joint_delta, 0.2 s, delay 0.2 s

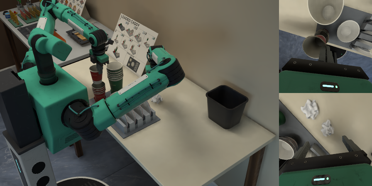R joints 113 19 -118 88 -64 70 2, 624 -51 125, 0 6 -100, 85 -53 -3, 108. L joints 131 35 -106 128 121 -85 85, 387 128 234, 0 13 -99, 1 -99 -13, 2. Torso joints 533. Camera -393 -1207 1191, 50 64 -59, 77 -64 -5

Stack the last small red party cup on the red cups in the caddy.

R474458487460480507485500 L500500501500500501500498
